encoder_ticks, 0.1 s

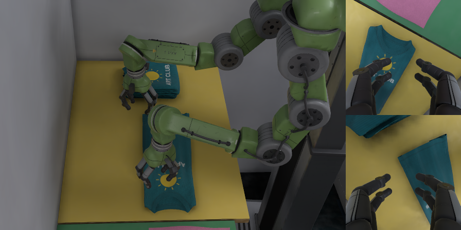R joints -7 -2 31 71 131 133 -22, 471 -149 105, -9 -1 -100, -94 33 8, 53, tips 18 -35 146, 18 35 146, -18 35 146, -18 -35 146. L joints -6 -19 26 98 135 126 -9, 399 167 105, 6 1 -100, 87 49 6, 53, tips 19 35 146, 18 -34 146, -18 -35 146, -18 35 146. Torso joints 831. Base. Camera 406 1102 1293, -3 -71 -70, -100 -1 6
1968,2030,2396,2855,3542,3557,1793,53,18,-35,146,18,35,146,-18,35,146,-18,-35,146,1980,1829,2339,3163,3584,3479,1940,53,19,35,146,18,-34,146,-18,-35,146,-18,35,146,831,0,0,2048

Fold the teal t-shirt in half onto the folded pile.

1950,2036,2384,2862,3541,3563,1882,54,18,-35,147,18,34,146,-18,34,146,-18,-35,146,1953,1801,2322,3210,3595,3449,2059,53,19,35,146,18,-34,146,-18,-35,146,-18,35,146,831,0,0,2048
